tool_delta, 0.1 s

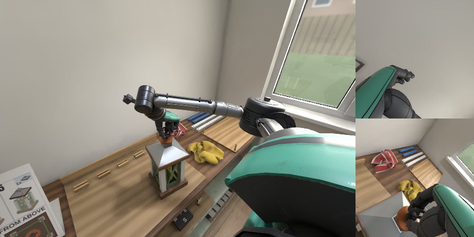R -47 350 473, 1 100 0, 53 -1 85, 13, tips 14 32 124, 24 59 125, 5 60 125, -10 42 56, -22 42 51. L -532 10 38, 55 -2 84, 83 9 -55, 96, tips 15 12 123, 21 -106 124, 4 -106 125, -13 -107 122, -28 -104 102. Base. Head -44 30. Camera 655, 0 50 87, 100 -1 0

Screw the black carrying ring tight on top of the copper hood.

R500500499500500497487t500500500r500500500l500500500 L500500500500500500500 B500500500 E501500
